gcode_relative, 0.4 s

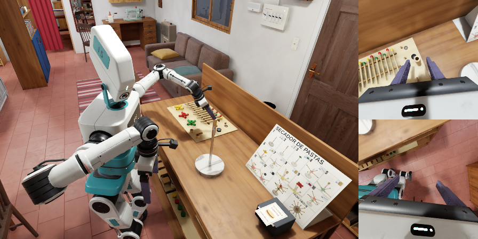R 294 -326 291, 0 0 -100, 0 -100 0, 128. L 546 363 176, 54 17 -82, 28 -96 -1, 56. Base. Camera 449 -853 949, -8 82 -56, 99 11 1

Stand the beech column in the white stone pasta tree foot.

T2 G91 G1 X5.8 Y7.0 Z-12.7 A0.0 B-0.4 C0.1 S56.0
